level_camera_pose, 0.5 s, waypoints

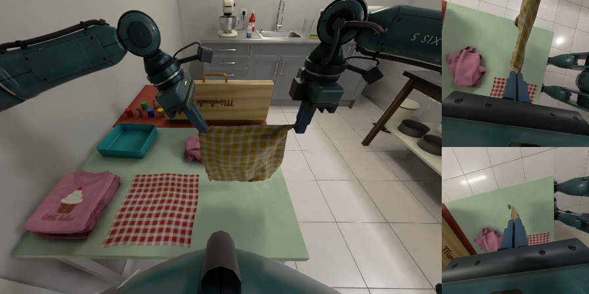R 191 247 335, 0 100 0, -1 0 -100, 2. L -47 247 340, 43 90 0, 0 1 -100, 2. Base. Head 0 43. Camera 1348, 0 68 73, 100 0 0
R548562334500600500499500400002 L488562335543590500500501400002 B500500500 E500500

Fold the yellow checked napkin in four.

R548562334500600500499500400003 L488562335543590500499501400003
